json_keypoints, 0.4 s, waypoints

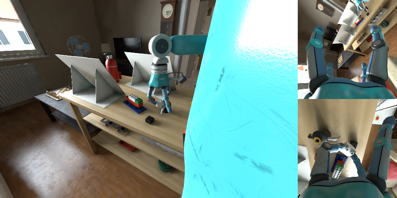R 270 -423 111, -6 0 -100, 65 76 -4, 25, tips 0 -18 122, 92 0 113, 0 20 122, -98 0 107. L 420 310 407, 13 -96 -26, -96 -7 -26, 126, tips 0 73 123, 73 0 123, 0 -73 123, -73 0 123. Base. Head -60 30. Camera 122 -78 339, 44 -75 -50, -86 -51 0
{"right": {"points": [277.0, -423.2, 230.9, 255.2, -440.2, 112.0, 284.4, -406.0, 110.2], "thumb": [0.0, -18.5, 121.8], "index": [91.6, 0.0, 112.6], "middle": [0.0, 19.9, 122.1], "ring": [-98.3, 0.0, 106.6]}, "left": {"points": [404.4, 425.0, 437.8, 350.0, 305.3, 388.2, 490.9, 315.0, 425.6], "thumb": [0.0, 72.7, 123.1], "index": [72.8, 0.0, 123.1], "middle": [0.0, -72.8, 123.1], "ring": [-72.8, 0.0, 123.1]}, "base": [0.0, 0.0, 0.000], "head": [-1.041, 0.528]}

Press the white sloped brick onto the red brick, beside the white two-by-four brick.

{"right": {"points": [417.5, -429.4, 238.7, 408.9, -449.2, 119.7, 423.8, -423.0, 118.1], "thumb": [0.0, 4.4, 107.2], "index": [94.4, 0.0, 109.4], "middle": [0.0, -14.0, 98.3], "ring": [-98.3, 0.0, 106.8]}, "left": {"points": [404.8, 425.1, 437.5, 350.4, 305.5, 388.0, 491.3, 315.1, 425.4]}, "head": [-1.040, 0.528]}
